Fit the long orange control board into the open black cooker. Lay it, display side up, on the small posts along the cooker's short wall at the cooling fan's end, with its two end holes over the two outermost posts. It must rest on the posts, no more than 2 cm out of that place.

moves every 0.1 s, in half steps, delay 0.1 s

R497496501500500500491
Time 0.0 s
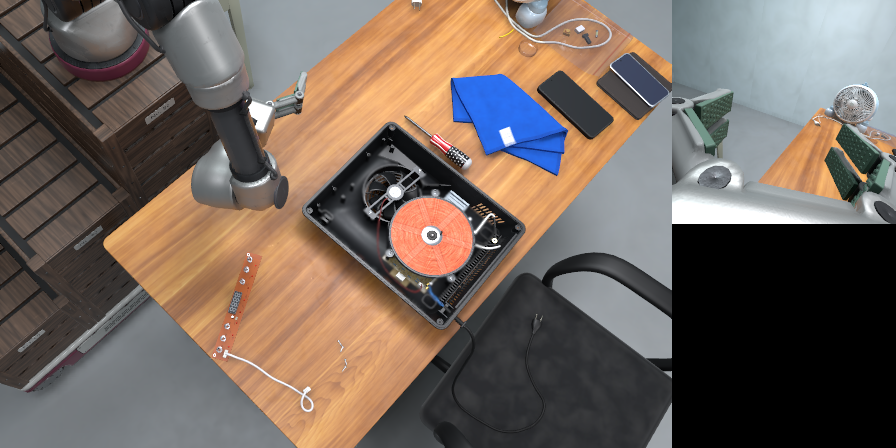C568 R486737422529507596596505471112

R497496489499504502500
R494498472495510504483
R493498449494520508500
R493496428491528513474
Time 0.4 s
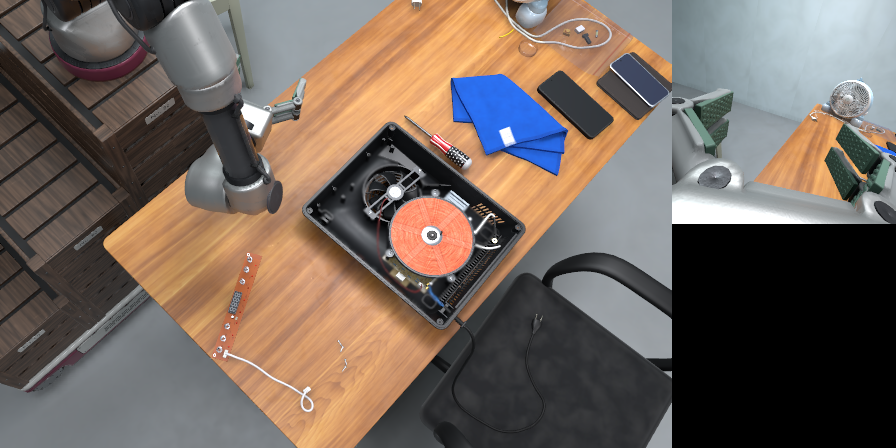C568 R486737416536510593593507464106

R492496414487532516500
R489496410487534516491
R489498410489534517500
R489498410489534517491
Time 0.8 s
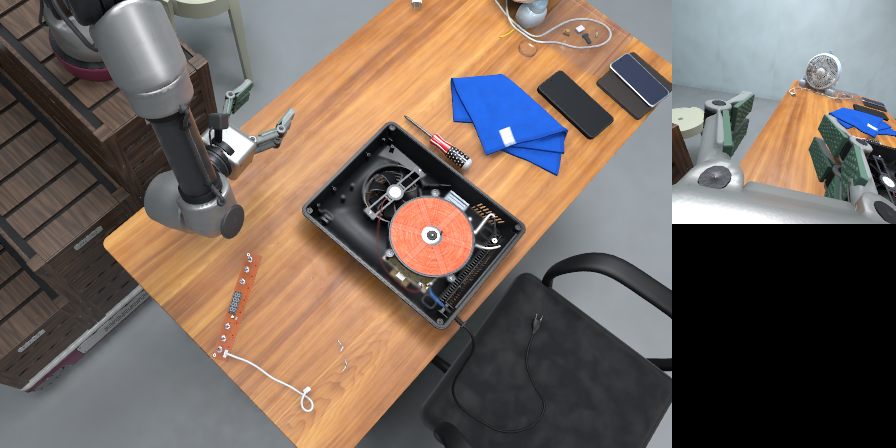C568 R484737398555523580580514442078

R489500410487534516500
R489502410487534516491
R487504409487534516500
R486508411489534517500
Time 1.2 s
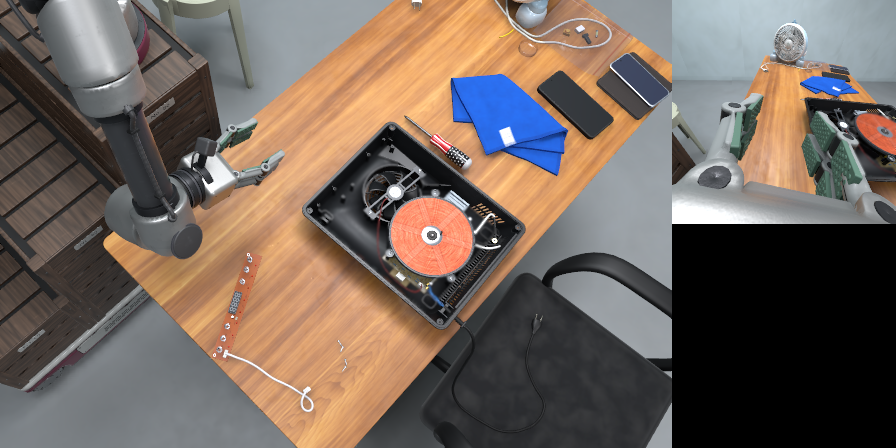C568 R482738378569537562561516423060

R486514411489534517500
R484520410489534517500
R484526410489536517500
R484532412489536517500
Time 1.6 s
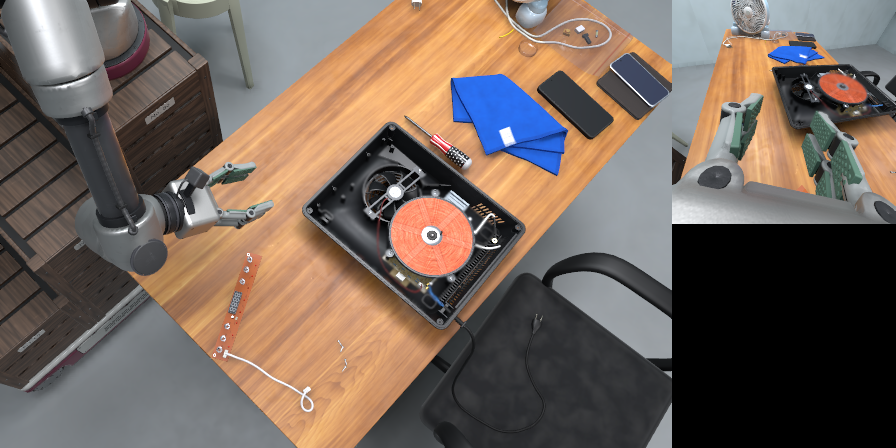C568 R479743359576550541538516409060

R484534412489534517500
R481536413488534518500
R481536413490536519500
R481538413491536518500
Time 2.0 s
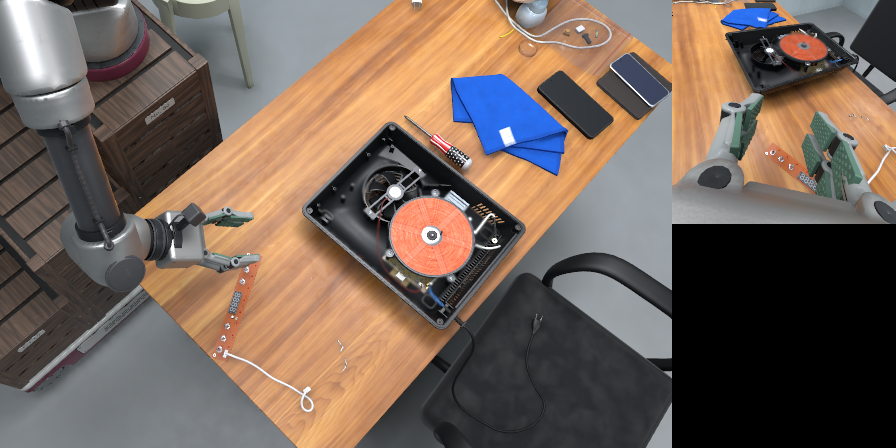C568 R476751340577562518512513402060

R479540412491534518500
R478538414489534517500
R478538418489534517500
R479536421491534518500
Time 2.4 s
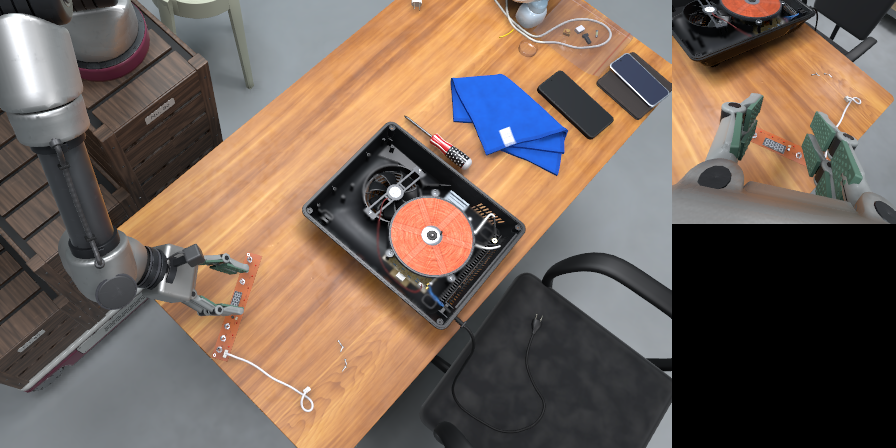C568 R471760322570571495487506401060

R483528434492528514500
R488520455493520510500
R493512476494512506500
R498502490
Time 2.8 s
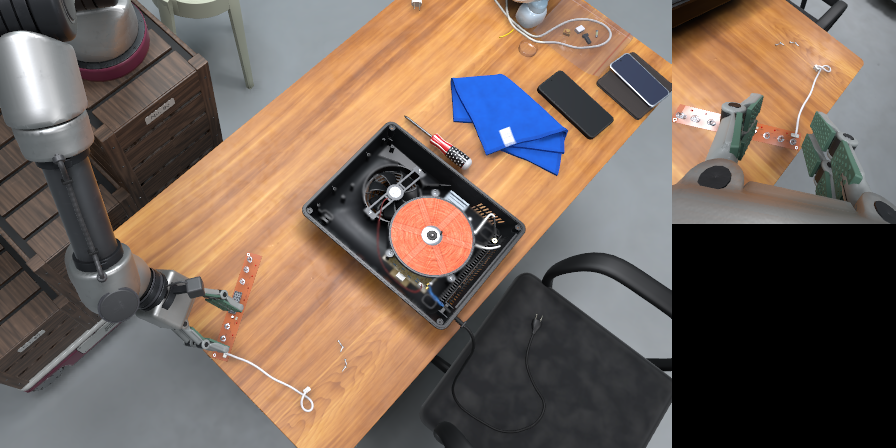C568 R469765311562576481471500404060

hold
hold
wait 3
R497496501
hold
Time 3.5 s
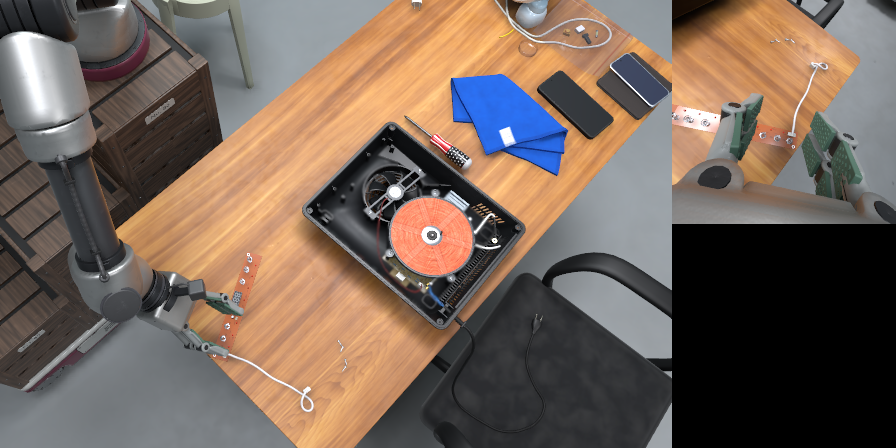C568 R469765311562576481471500404060

hold
R497500501
R498514499500496500500
R498528499500494500500
R501538498
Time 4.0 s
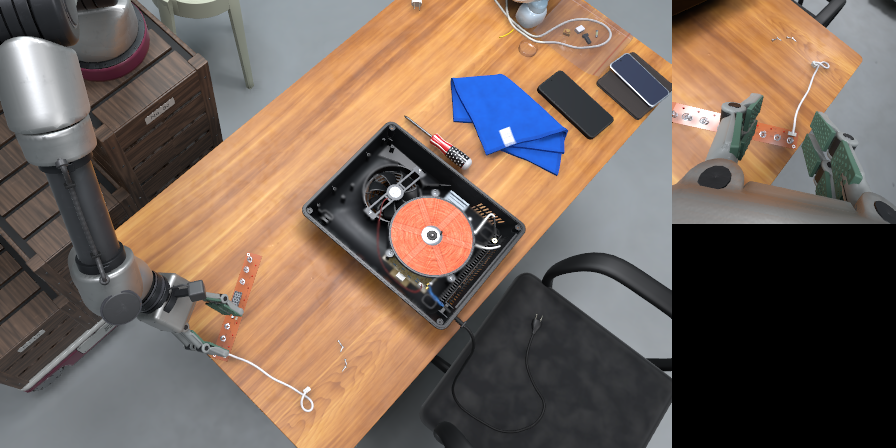C568 R469768310562576483473500404060

R504538497500496500500
R504534497
R504524497
R503516499
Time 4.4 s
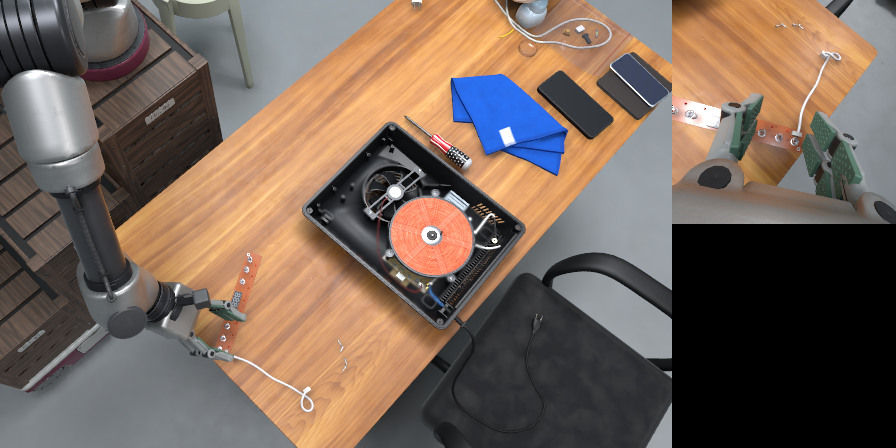C568 R470776310563576484475500403060

R502510501
R500504500
hold
hold
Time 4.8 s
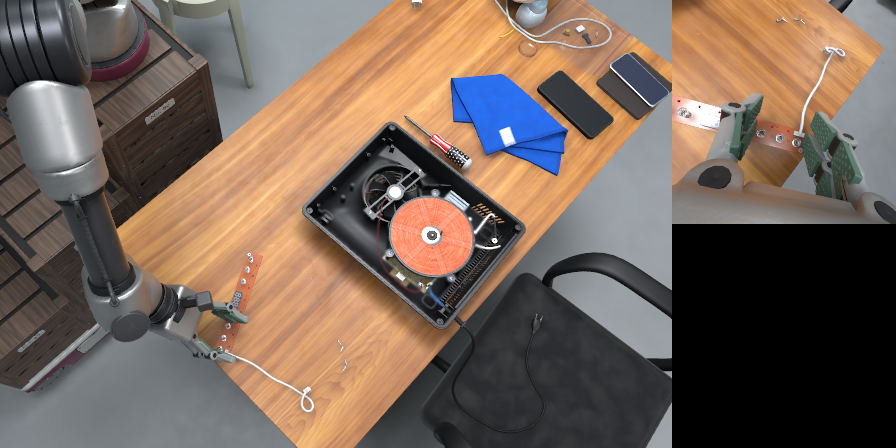C568 R470777310563576484475500403060

R497496501500500500484
hold
hold
hold
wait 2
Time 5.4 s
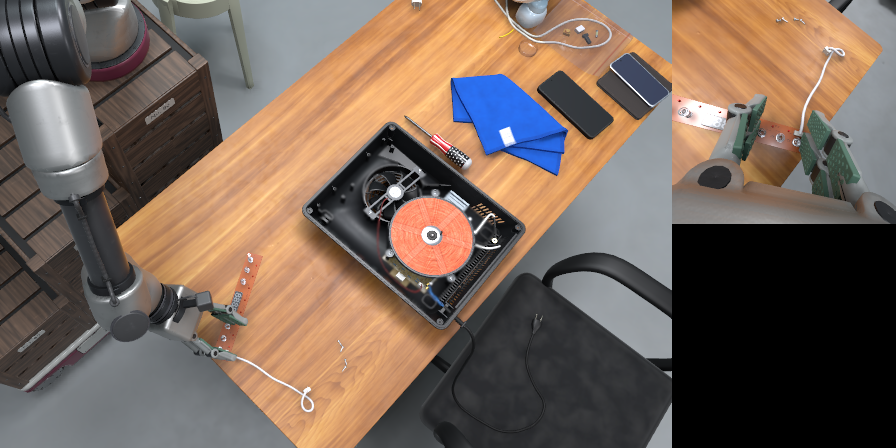C568 R470777310562576484475500403052

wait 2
R503476504
R505452507501502498500
R509420514499504497500
R511398517499506497500
R513386518499506497500
